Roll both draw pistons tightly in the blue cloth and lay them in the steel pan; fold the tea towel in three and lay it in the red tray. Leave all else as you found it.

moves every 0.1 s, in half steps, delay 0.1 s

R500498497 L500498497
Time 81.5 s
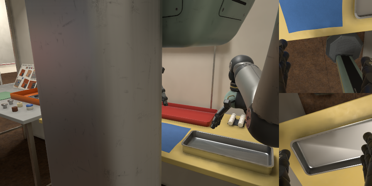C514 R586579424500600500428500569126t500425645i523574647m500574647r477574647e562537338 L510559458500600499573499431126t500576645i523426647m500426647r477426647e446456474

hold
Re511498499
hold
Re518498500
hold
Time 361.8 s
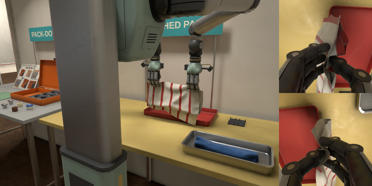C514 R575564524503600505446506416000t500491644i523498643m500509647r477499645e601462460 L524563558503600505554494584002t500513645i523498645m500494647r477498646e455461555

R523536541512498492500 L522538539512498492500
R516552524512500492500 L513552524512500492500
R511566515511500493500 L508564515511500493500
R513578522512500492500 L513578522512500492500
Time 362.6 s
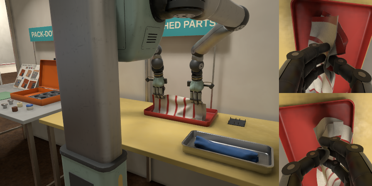C514 R586592542514596522448526419000t500491644i523498643m500509647r477499645e593481467 L535591575514596523552473581002t500513645i523499645m500494647r477498646e464481552

R537568555516500490500 L535568558515500489500
R534556550512500492500 L531554550512500492500
R528548542511500493500 L525548542511500493500
R521534531 L521534531
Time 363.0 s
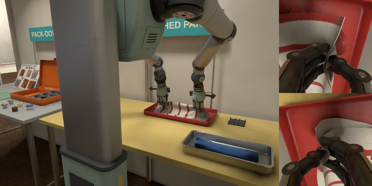C514 R594606554520593531450537422000t500491644i523498643m500509647r477499645e583493472 L542606587520593532550463578002t500513645i523499645m500494647r477498646e472493545

R514522520505500497500 L513522522505500497500
R508510509 L507510511
hold
hold
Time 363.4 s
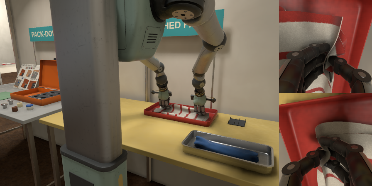C514 R597611558522591534451541423000t500491644i523498643m500509647r477499645e579497473 L545610592521591534549460577002t500513645i523499645m500494647r477498646e476497541

hold
hold
hold
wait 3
R503498503
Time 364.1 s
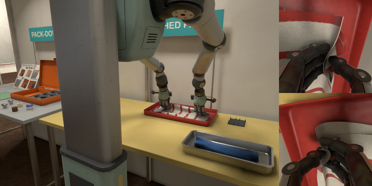C514 R596611558522591534451541423000t500491644i523498643m500509647r477499645e579498473 L545610592522591534549459577002t500513645i523499645m500494647r477498646e476497541

R507498511501500498500
R509498521504500498500
R514496527505502497500
R517496530507502495500
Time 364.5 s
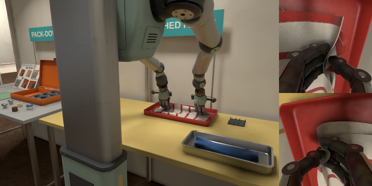C514 R599611563523590536451543424000t500491644i523498643m500509647r477499645e573501476 L545610592521591534549459577002t500513645i523499645m500494647r477498646e476497541

R516498527507500495500
R514498517505500497500e416548513
R507494511
R500488506503500497500e469522500 Le504506495
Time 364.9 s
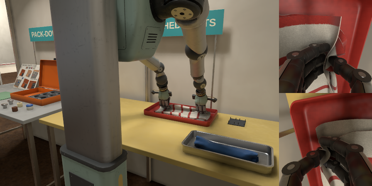C514 R602611569525589539452546425000t500491644i523498643m500509647r477499645e560508478 L545610592522591534549459577002t500513645i523499645m500494647r477498646e475497542

Re483512496
hold
R499496489
hold
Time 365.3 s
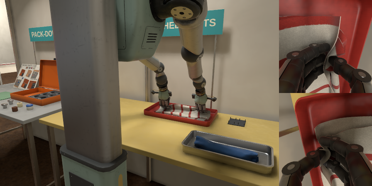C514 R602611570525588539453547425000t500492644i523498643m500509647r477499645e557510478 L545610592522591534549459577002t500513645i523499645m500494647r477498646e476497541

hold
hold
Rt500510495i500503501m500492497r500499499 Lt500487494i500502499m500508496r500503498
R496492492t500498499i500514503m500503499r500511502 L498496499t500497497i500492500m500497498r500492500
Rt500485500i500521503m500514499r500518501 L500496503t500508499i500484501m500487499r500484501
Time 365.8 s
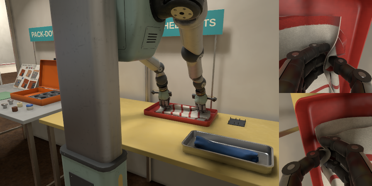C514 R602611570525588539453547425000t500491644i523502644m500509647r477502645e557510478 L545610592522591534549459577002t500513645i523497645m500493647r477496646e476497541

R497492495t500481501i500524502m500516499r500523501 L502498504t500512500i500484501m500485500r500481501
R497492495t500483501i500517501m500514500 L503498503t500513501i500485501m500486500
R495490493r500512500e513488503 L505496507501500498500t500507500m500493500
R495486493t500496500e517482504 L508494512503500497500t500503500
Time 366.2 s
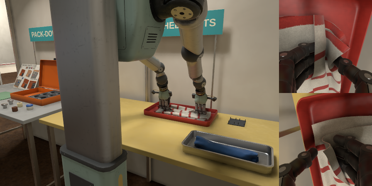C514 R602610570526588539453547426034t500474645i523525647m500525646r477523646e558508478 L546610594522591535549459577029t500524645i523479646m500478646r477478647e477498540

R498482496m500501500r500503500e513484503 L511492517504500495500
R498480496e507488504 L514490520505500497500
R498478490e513490500 L513484519504500498500
R496466486499500502500e552470491 L511468512
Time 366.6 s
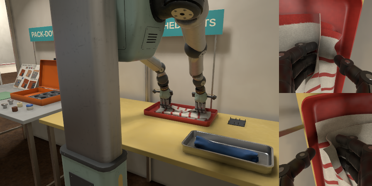C514 R602608571526588540453547426036t500473645i523526647m500526647r477526646e561505479 L549609598524590537548456576030t500524645i523477646m500477646r477477647e479500538

R497446482e583450486 L502452507499500502500
R491428482493500505500e573440485 L492436494493500505500
R486428470488500508500e552442489 L480426478488500508500
R478430455483500511500 L461420462483500511500
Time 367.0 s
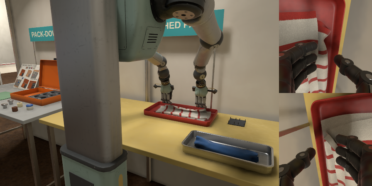C514 R601595567523591535451542424036t500473645i523526647m500526647r477526646e580492475 L549597598521592533550461577030t500524645i523477646m500477646r477477647e477489543

R471436441479500516500 L449426446477500515500
R464450431475500518500 L439440433473500516500
R464464428472500518500 L440454426473500516500
R469476440477500515500e502476507 L448468435477500515500
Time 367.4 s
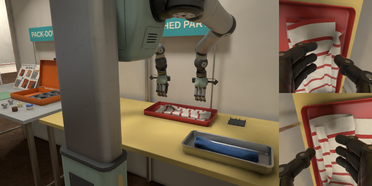C514 R594583554513597520448523418036t500473645i523526647m500526647r477526646e588481471 L537584585511598516553480583030t500524645i523477646m500477646r477477647e467477551

R478484455483502511500e496482507 L461480454483500511500
R486492473 L478490473
hold
hold
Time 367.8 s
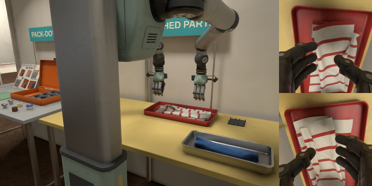C514 R591581548508599512447515417036t500473645i523526647m500526647r477526646e589478471 L532581578506599509553489584030t500524645i523477646m500477646r477477647e464474552

hold
R498500496
R497508497e491512508 L497508497e512510495
R497522497e491526508 L497522497e512524495
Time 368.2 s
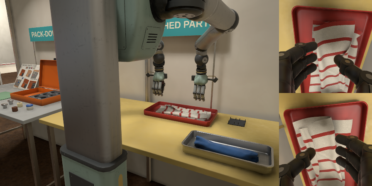C514 R591582548508599512446514417036t500473645i523526647m500526647r477526646e589479471 L532582578506599509554489584030t500524645i523477646m500477646r477477647e465475552

R498538496e491542508 L498538499e511538496
R500544497e491548508 L500544497e511548496
R498538499e491542508 L500538497e510544498
R498534499e492540506 L500534497e508542496
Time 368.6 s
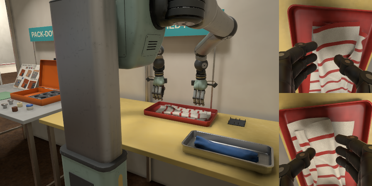C514 R591591548508599512446514417036t500473645i523526647m500526647r477526646e588487472 L532591578506599509553490584030t500524645i523477646m500477646r477477647e465483552

R498532496e493538505 L498532496e510540498
R498528496e493536505 L497528497e508536499
R498530496e492538506 L497530497e508536499
R500528497e495536506 L498528499e510534498
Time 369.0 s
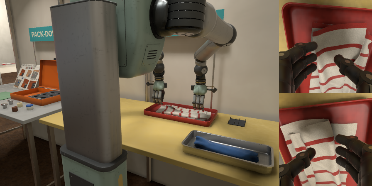C514 R591598548508599512447514417036t500473645i523526647m500526647r477526646e588495472 L532598578506599509554489584030t500524645i523477646m500477646r477477647e465490552

R500530497e495536506 L500528497e508538496
R500522497e496530505 L500520497e506532500
Re497516503 Le506516500
hold
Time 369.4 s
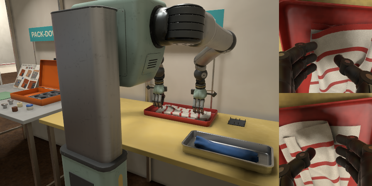C514 R591603548508599512446514417036t500473645i523526647m500526647r477526646e589500471 L532603578506599509554489584030t500524645i523477646m500477646r477477647e465495552

hold
L497500497
R497500497
R498502499499500502500t500498500i500501500m500501500r500501500 L500504497t500503500i500497500m500497500r500497500
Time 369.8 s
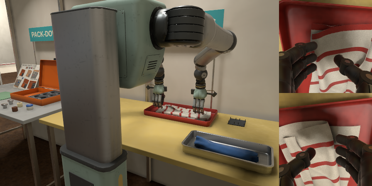C514 R591603548508599512446514417036t500473645i523526647m500526647r477526646e589500471 L532603578506599509554489584030t500524645i523477646m500477646r477477647e465495552

R497512500496500502500 L505512491499500502500t500504500i500496500m500496500r500496500
R499522502495498503500 L510522485
R497528503493498505500i500501500m500501500 L513528482497500503500
R499530502495500503500 L511532483
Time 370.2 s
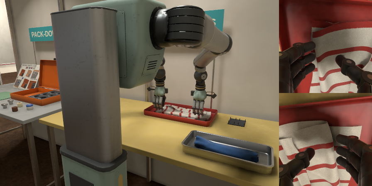C514 R591607548505600508447509416038t500471645i523527647m500527647r477527646e584503475 L534607576505600507554491584037t500528645i523473646m500473646r477473647e469498550

R497528500 L506528490
R500524497500500500500 L500524494
R498518496 L498520499
R498514496 L498516499
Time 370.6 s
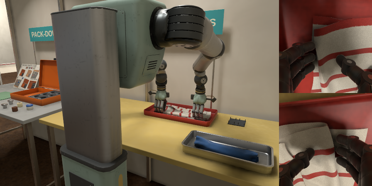C514 R591613549504600507447508416039t500471645i523527647m500527647r477527646e579507477 L535613575504600507554492584037t500528645i523473646m500473646r477473647e471502548

R498508496
hold
Rr500501501
hold
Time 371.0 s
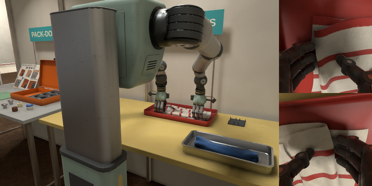C514 R591613549504600507447508416038t500471645i523526646m500527646r477527646e578508478 L535613575504600507554492584037t500528645i523474646m500474646r477474646e472503548

R500506497500500500500t500502500i500499501m500499501r500499501 L498504499499500502500t500498500i500501500m500501500r500501500
R500504497496500502500t500505500i500496501m500496501r500496501 L498504499493500505500t500495500i500504500m500504500r500504500
R501502498495500503500r500495500 L500502500491500508500
R500500500495500503500t500505500i500495500m500495500r500495500 L502498501492500506500t500496500i500504500m500504500r500504500
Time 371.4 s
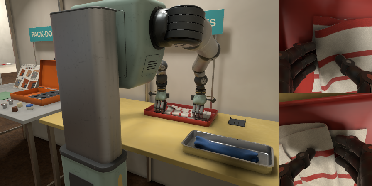C514 R591613549503600504447505416032t500474645i523524647m500524647r477524647e574509480 L535614575501600502554497584031t500525645i523476646m500476646r477477646e476504546

R501498498t500505500i500495500m500494500r500495500 L502496501495500503500t500496500i500504500m500504500r500504500
R500498500500500500500t500505500i500495500m500494500r500495500 L500496500t500496500i500504500m500504500
R500498497t500505500i500495500m500494500r500495500 L500498500t500496500i500504500m500504500r500504500
R498498496t500505500i500495500m500494500r500495500 L500498500t500496500i500504500m500504500
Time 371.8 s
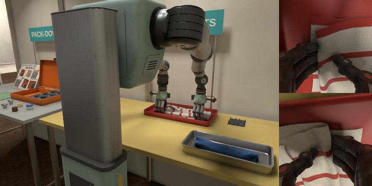C514 R592613550502600502447503416021t500479645i523518647m500518647r477518647e568511483 L535614576499600500554500584023t500521645i523481646m500481646r477481646e478505544

R498498496t500505500i500495500m500494500r500495500 L500498500t500496500i500504500m500504500r500503500
R500498497t500505500i500495500m500494500r500494500 L500498500t500496500i500504500m500504500r500504500
R501498496t500505500i500495500m500493499r500494500 L500498503t500496500i500504500m500504500
R500498497t500505500i500495500m500493499r500494500 Lt500496500i500504500m500504500r500504500
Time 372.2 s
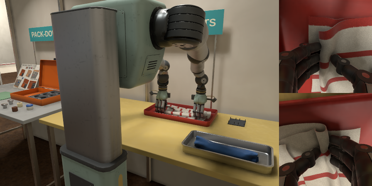C514 R592613551502600502447503415013t500483645i523513647m500514648r477513647e565512483 L536614577500600500554500584015t500517645i523485646m500485646r477484646e479505544

Rt500506500i500495500m500493499r500494500 L500498500t500496500i500504500m500504500r500504500
R500498494t500506500i500495500m500493500r500494500 L500498500t500496500i500504500m500504500
R500500494t500506500i500494500m500494500r500494500 L500498500t500495500i500504500m500504500r500504500
R498500496t500506499i500494499m500494499r500493499 L500498500t500495500i500504500m500505500r500504500
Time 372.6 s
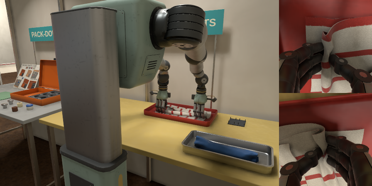C514 R592613552502600503447503415002t500488646i523508647m500508647r477507647e563513484 L536614577500600500554500584008t500514645i523489646m500488647r477487646e480505543

R500500494t500502499i500494499m500492499r500494499 L500500500t500495500i500504500m500505500r500504500
R500500494t500503499i500499500m500497499r500498499 L499500502t500494500i500504500m500506499r500505500
R500500494t500509496i500497499m500494497r500496498e504500498 Lt500494500i500505500m500507499r500505500
R500500494t500515494i500495498m500491496r500494497e506498500 L498500499t500499499i500505500m500507499r500506500
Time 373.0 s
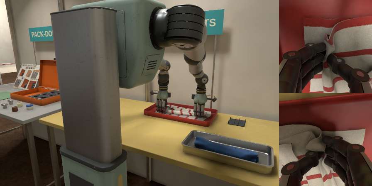C514 R593613552502600503447503415000t500489646i523503646m500507648r477503647e562514484 L537613578500600500554500584002t500510646i523494647m500490648r477491647e481506542

Rt500517492i500493497m500489495r500492496 Li500505500m500508499r500506499
Ri500495497 Li500505500m500503498r500507499
Lt500496499i500501500m500505498r500502499
R499498492 L497498497t500490496i500502498m500507497r500503498
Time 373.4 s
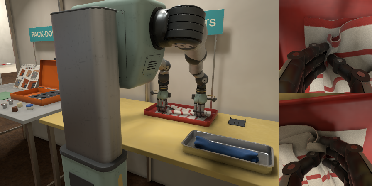C514 R593613553502600503447503415000t500491645i523498644m500507648r477498645e563513484 L537613578499600500554500584002t500512646i523498647m500492648r477496647e482506542

R499492492 L497492497t500485494i500504497m500510496r500505497
R498484493 L498484496501500498500t500483492i500506497m500512495r500507497
R500472494501500498500 L500474497505500497500
R497466495 L498466499507500495500
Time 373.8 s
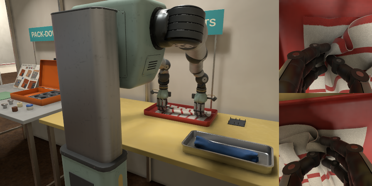C514 R593611553502600503447503415000t500491645i523498644m500508648r477497644e565510484 L537611578501600502554498584001t500510645i523500645m500492648r477500645e479503544

R498468493503502500500 L500468497r500503498
R496476492 L498478496503500500500t500484492
R499484492501500498500 L500488497
L498494499501498498500
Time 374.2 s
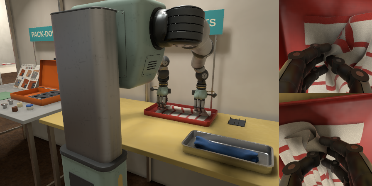C514 R593606553503600504446505416000t500491645i523498644m500508648r477497644e571505483 L538606578502600504554495584001t500510645i523501645m500491648r477500644e476500546

R498498493
L497498497500500500500
hold
hold
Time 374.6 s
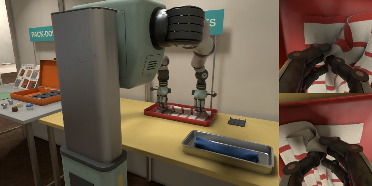C514 R593606553503600504447505416000t500491645i523498644m500508648r477497644e571505483 L538606578502600504554495584001t500510645i523501645m500491648r477500644e476500547

hold
hold
R496496492
R495496490
